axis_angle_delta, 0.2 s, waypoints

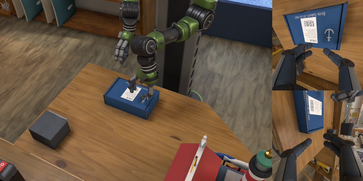R 402 -103 139, 82 9 -57, 57 7 82, 30, tips 0 -24 145, 12 23 146, -12 23 146. L 542 59 127, 8 -35 -93, 17 93 -34, 29, tips 0 24 145, 12 -22 147, -12 -22 146. Base. Camera 1255 443 1014, -59 -33 -73, -46 89 -2

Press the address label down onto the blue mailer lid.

right position: 0.1 0.0 0.0; thumb: 0.0 0.0 0.0; index: 0.0 0.0 0.0; middle: 0.0 0.0 0.0
left position: -1.6 4.4 1.5; rotation: 0.97 0.09 -0.22 4.7; gripper: 3.0; thumb: 0.0 0.1 0.0; index: 0.0 -0.1 0.0; middle: 0.0 -0.1 0.0
base: 0.0 0.0 0.0
